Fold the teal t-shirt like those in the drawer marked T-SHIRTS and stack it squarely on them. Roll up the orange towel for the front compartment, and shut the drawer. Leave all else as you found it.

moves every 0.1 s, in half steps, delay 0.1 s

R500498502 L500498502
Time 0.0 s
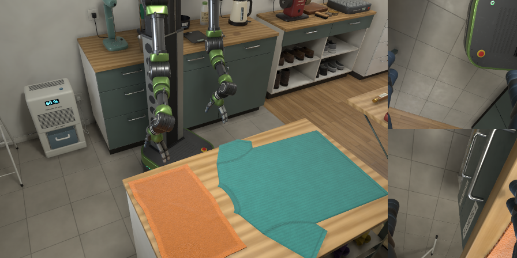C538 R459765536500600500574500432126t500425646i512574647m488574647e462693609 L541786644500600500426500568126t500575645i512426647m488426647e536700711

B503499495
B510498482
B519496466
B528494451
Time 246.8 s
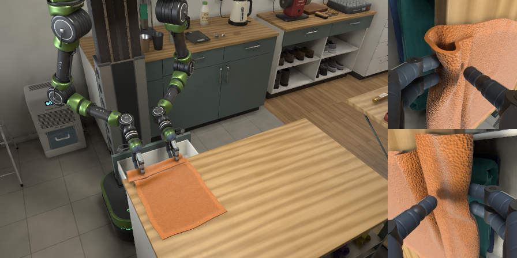C538 R444769510525583449463557574035t500474645i512525647m488526646e345705574 L484769531529577443534436431026t500521645i512478646m488478646e492705649

R498502504480500490500t500505500i500495500m500496500 L500502500489500495500t500500501i500503500m500502501
R498502504482498491500m500496500 L500500500491500495500i500501500m500501500
R499500502488498494500m500496500 L500500500493500496500t500497499i500503499m500503499
R499500502t500503499i500498499m500498499 Lt500492497i500507498m500506498
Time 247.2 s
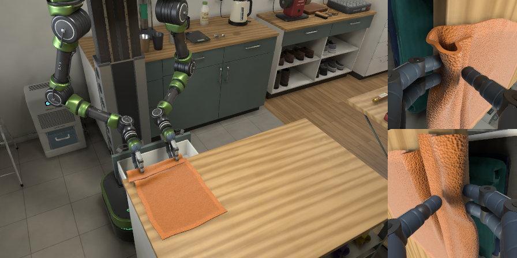C538 R444769511530575441467566567024t500479645i512520647m488522646e344705571 L484769531531572438532431435023t500520645i512479646m488479646e493705648

Rt500501500i500499500m500498500
Rt500502500i500498500
Rt500502501 Li500505499m500505499
Rt500504500i500496500m500496500
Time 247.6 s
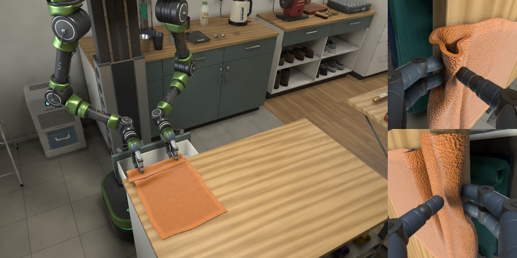C538 R444769511531573439467569565020t500481645i512518646m488519646e344705571 L484769531531571437532430436013t500513642i512483645m488482645e493705648

Rt500504500i500496500 Lt500499500
Rt500505500i500496500m500496500
Rt500504500i500496500m500496500 Lt500499500i500504499
Rt500503500i500496500m500496500 Lt500499500
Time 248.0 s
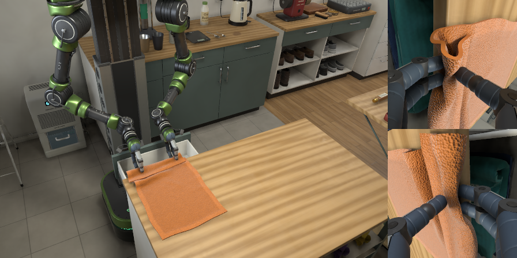C538 R444769511531573439467569565012t500486645i512514646m488516646e344705571 L484769531531571437532430436011t500512642i512484645m488484645e493705648

Rm500496500
Rt500502500i500499500m500499500 Lt500499500i500505499
Rt500505498i500497499m500498499 Lm500504499
Rt500508497i500495498m500495498 Lt500499500
Rt500508497i500494498
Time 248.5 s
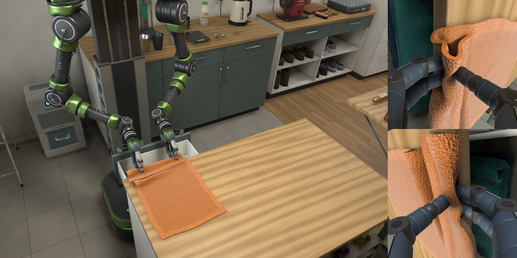C538 R444769511531573439467569565005t500489645i512511646m488512646e344705571 L484769531531571437532430436010t500511642i512484645m488484645e493705648

Rt500507497
Lt500499500i500505499
Lm500504500
hold
Lt500498500
Li500506499m500505499
hold
Lt500498499i500506498
Lt500497499i500507498m500506498
R501500498
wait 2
R501500498
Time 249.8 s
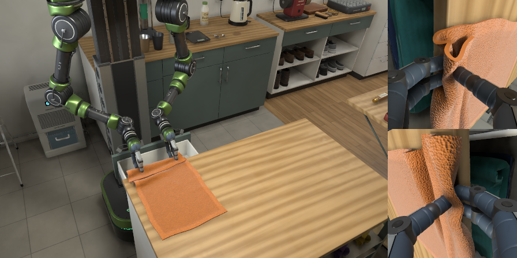C538 R444769511531573439467569565002t500491644i512510646m488511646e344705571 L484769531531571437532430436007t500509643i512486646m488485646e493705648

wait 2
R500498500509500505500 L501496498511498505500
R500494500520502510500 L501492498521498511500
R501492498528502515500 L500488500528500515500m500505499
R501490498530500515500 L500486500532500516500
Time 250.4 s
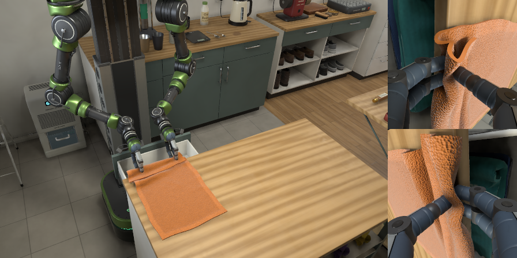C538 R444769511529576442466565568002t500492644i512510646m488511646e344705572 L484769531530575441534434433006t500509643i512487645m488486645e493705649

R501490498530498515500 L499484502532500516500m500504499
R501490498530498515500 L500484500532500516500t500497499i500504499
R503490499532500516500 L498486499532502516500
R503490499532500516500 L501488498534502517500
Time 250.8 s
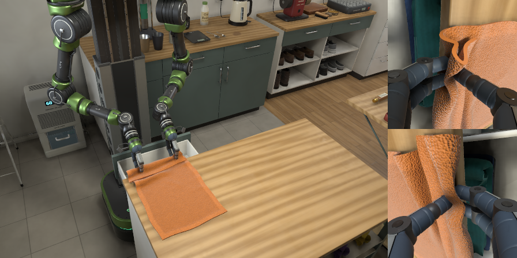C538 R444768511522587456461549578002t500492644i512510646m488511646e346705575 L484767532523587456540451423004t500509643i512489645m488488645e489705649

R503490499534500517500 L501490498536500518500
R502492496536500518500 L500490496536500518500i500504499
R502492496537500519500m500495498 L500492496537500519500
R502494496537500519500 L501492494537502519500m500504499
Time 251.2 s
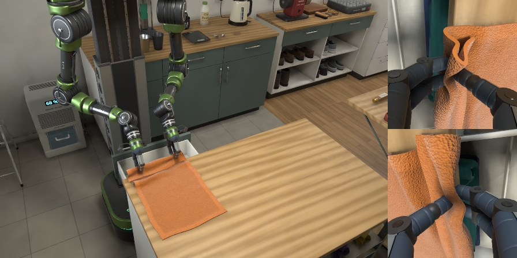C538 R444767510513596474457529586001t500492644i512510646m488511646e353707577 L484765532513596474544471415004t500509643i512489646m488488645e483707645

R504492497538498517500 L501492494537502519500t500497499
R505492496538498517500 L501492494537502519500
R505494496537498519500 L503494495537500519500
R503494495537500519500 L503496495537500519500
